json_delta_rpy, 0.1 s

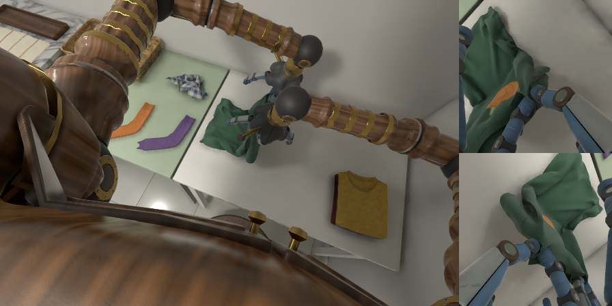R 493 66 232, 20 23 -95, 97 9 22, 0, tips 0 -3 178, 116 0 177, 1 16 177, -115 0 177. L 692 77 217, 20 24 -95, 98 0 21, 0, tips 0 4 179, 116 0 177, -3 -14 178, -115 0 177. Base. Camera 94 22 916, 38 15 -91, 37 -93 0

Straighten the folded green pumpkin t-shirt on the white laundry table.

{"right": {"position": {"x": -0.7, "y": -12.9, "z": -12.7}, "rotation": {"roll": -1.0, "pitch": -0.5, "yaw": 0.7}}, "left": {"position": {"x": -0.6, "y": -12.0, "z": -11.4}, "rotation": {"roll": -0.6, "pitch": 0.0, "yaw": 0.0}}}
